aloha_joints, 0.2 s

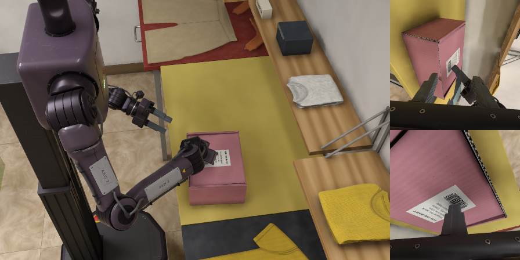R joints 12 28 -42 95 -42 -39 35, 443 -19 138, 30 45 -84, -82 57 1, 0. L joints -13 55 -74 116 49 -3 -62, 308 104 199, 83 -42 -37, 37 -10 93, 60. Torso joints 945. Base. Camera 272 -982 1397, 9 65 -75, 99 -14 -1
[-0.220, 0.959, -1.298, 2.027, 0.849, -0.052, -1.077, 0.54, 0.202, 0.484, -0.728, 1.660, -0.732, -0.676, 0.607, 0.00, 0.945, 0.000, 0.000, 0.000]

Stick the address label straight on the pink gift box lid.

[-0.220, 0.959, -1.298, 2.026, 0.849, -0.052, -1.077, 0.54, 0.232, 0.469, -0.715, 1.638, -0.769, -0.675, 0.621, 0.00, 0.945, 0.000, 0.000, 0.000]
